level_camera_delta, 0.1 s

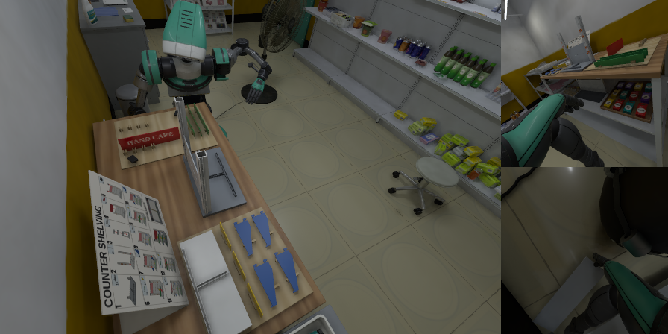R -652 1476 1190, -48 64 -60, 42 77 48, 96, tips 16 -12 123, 26 143 98, 6 136 115, -18 145 98, -40 123 85. L 65 822 1298, -35 91 -23, 16 30 94, 96, tips 15 12 123, 21 -106 124, 4 -106 125, -13 -107 122, -28 -104 102. Base. Camera 1582, 7 75 66, 100 -9 0

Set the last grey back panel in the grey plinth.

R496495496499500503500t500500500i500501498m501489506r500500500l500500500 L500500500 B500500500
